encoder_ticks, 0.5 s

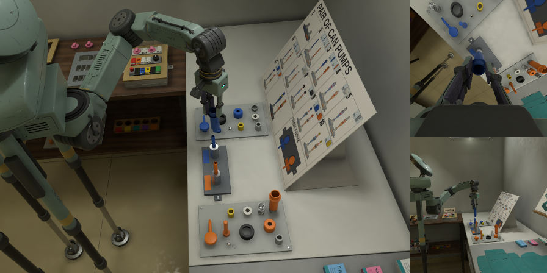R joints -58 110 68 110 -116 -102 -99, 639 -12 237, 0 1 -100, 65 -76 0, 26. Torso joints 618. Base. Camera 505 -793 1053, 8 64 -77, 98 -20 -7
1383,3301,2824,3300,723,884,924,26,618,0,0,2048

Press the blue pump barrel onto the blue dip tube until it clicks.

1383,3298,2826,3325,714,898,901,10,617,0,0,2048
